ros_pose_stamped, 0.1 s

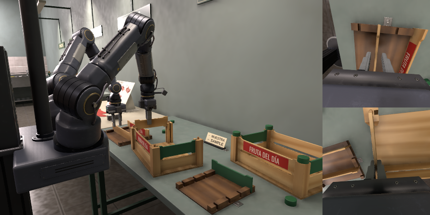R 443 67 135, 0 0 -100, -16 -99 0, 5. L 384 364 67, 0 -1 -100, 100 3 0, 28. Base. Camera -83 -917 433, 51 84 -20, 85 -53 -3
right_pose: {position: {x: 0.4428, y: 0.0673, z: 0.1348}, orientation: {x: 0.997, y: -0.082, z: 0.000, w: 0.001}}
right_gripper: {position: 0.0050}
left_pose: {position: {x: 0.3839, y: 0.3642, z: 0.0670}, orientation: {x: 0.697, y: 0.717, z: -0.002, w: 0.002}}
left_gripper: {position: 0.0280}
base: {forward: 0.0000, left: 0.0000, turn_left: 0.000}

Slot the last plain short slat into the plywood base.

right_pose: {position: {x: 0.4431, y: 0.0673, z: 0.1080}, orientation: {x: 0.997, y: -0.082, z: -0.001, w: 0.002}}
right_gripper: {position: 0.0000}
left_pose: {position: {x: 0.3840, y: 0.3641, z: 0.0439}, orientation: {x: 0.697, y: 0.717, z: -0.002, w: 0.002}}
base: {forward: 0.0000, left: 0.0002, turn_left: 0.000}
